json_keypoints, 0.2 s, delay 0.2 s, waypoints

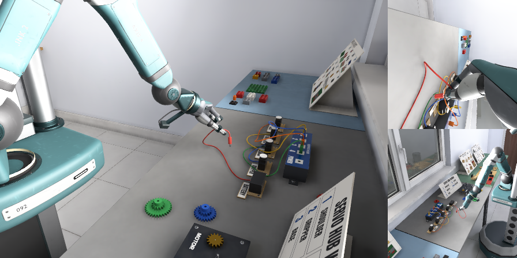R 316 499 76, 68 23 -70, -31 95 1, 0, tips 13 41 126, 17 49 125, 6 45 62. Base. Camera 636 -205 452, -46 77 -44, 86 52 1
{"arm": {"points": [234.3, 471.0, 159.6, 318.9, 489.4, 75.8, 312.6, 508.4, 76.0], "thumb": [13.2, 40.7, 125.6], "index": [17.2, 49.0, 124.8], "middle": [6.4, 45.2, 62.4]}, "base": [0.0, 0.0, 0.000]}

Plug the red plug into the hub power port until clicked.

{"arm": {"points": [245.0, 428.1, 156.1, 331.0, 442.1, 73.1, 325.8, 461.4, 73.3], "thumb": [16.7, 59.5, 119.3], "index": [19.7, 35.4, 119.2], "middle": [6.4, 45.2, 62.3]}}
